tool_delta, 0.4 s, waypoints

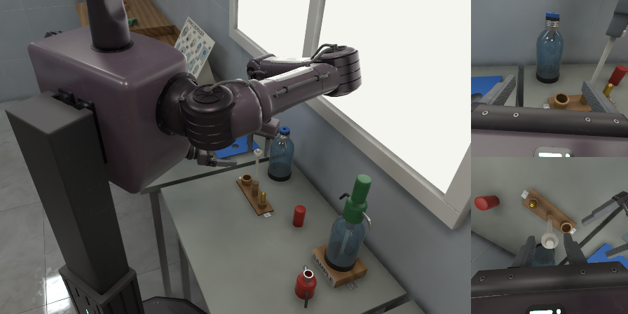R 92 721 977, 0 100 0, -91 0 41, 46. L 0 802 1068, 96 21 19, 19 0 -98, 110. Base. Camera 927, 2 61 79, 100 -2 0

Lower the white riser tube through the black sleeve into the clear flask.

R500501500500500500469 L500500500500500500500 B500500500
